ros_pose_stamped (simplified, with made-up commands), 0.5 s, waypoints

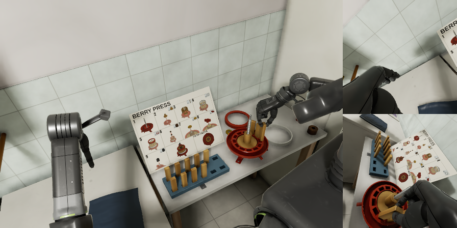R 399 -311 170, 0 1 -100, 64 77 0, 0, tips 15 35 124, 17 57 126, 6 45 63, -10 43 56, -22 42 51. L 551 390 338, 0 0 -100, -100 0 0, 96, tips 15 12 123, 21 -106 124, 4 -106 125, -13 -107 122, -28 -104 102. Base. Camera -66 386 883, 69 -37 -62, -54 -83 -10
right_pose: {position: {x: 0.3995, y: -0.3109, z: 0.1696}, orientation: {x: -0.341, y: -0.940, z: -0.003, w: 0.002}}
right_gripper: {position: 0.0004}
right_thumb: {thumb_x: 0.0152, thumb_y: 0.0352, thumb_z: 0.1244}
right_index: {index_x: 0.0170, index_y: 0.0565, index_z: 0.1257}
right_middle: {middle_x: 0.0065, middle_y: 0.0447, middle_z: 0.0631}
right_ring: {ring_x: -0.0100, ring_y: 0.0430, ring_z: 0.0558}
right_little: {little_x: -0.0219, little_y: 0.0416, little_z: 0.0506}
left_pose: {position: {x: 0.5512, y: 0.3902, z: 0.3380}, orientation: {x: 0.707, y: -0.707, z: -0.001, w: 0.001}}
left_gripper: {position: 0.0960}
left_thumb: {thumb_x: 0.0150, thumb_y: 0.0120, thumb_z: 0.1231}
left_index: {index_x: 0.0211, index_y: -0.1056, index_z: 0.1242}
left_middle: {middle_x: 0.0040, middle_y: -0.1062, middle_z: 0.1253}
left_ring: {ring_x: -0.0126, ring_y: -0.1069, ring_z: 0.1215}
left_little: {little_x: -0.0282, little_y: -0.1044, little_z: 0.1022}
base: {forward: 0.0000, left: 0.0000, turn_left: 0.000}

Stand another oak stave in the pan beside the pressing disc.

right_pose: {position: {x: 0.4044, y: -0.3155, z: 0.1595}, orientation: {x: -0.327, y: -0.945, z: 0.000, w: -0.002}}
right_gripper: {position: 0.0000}
right_thumb: {thumb_x: 0.0176, thumb_y: 0.0502, thumb_z: 0.1194}
right_index: {index_x: 0.0181, index_y: 0.0420, index_z: 0.1207}
right_middle: {middle_x: 0.0065, middle_y: 0.0447, middle_z: 0.0629}
right_ring: {ring_x: -0.0102, ring_y: 0.0433, ring_z: 0.0557}
right_little: {little_x: -0.0215, little_y: 0.0416, little_z: 0.0505}
left_pose: {position: {x: 0.5506, y: 0.3904, z: 0.3383}, orientation: {x: 0.707, y: -0.707, z: -0.001, w: 0.002}}
base: {forward: -0.0001, left: -0.0001, turn_left: 0.000}
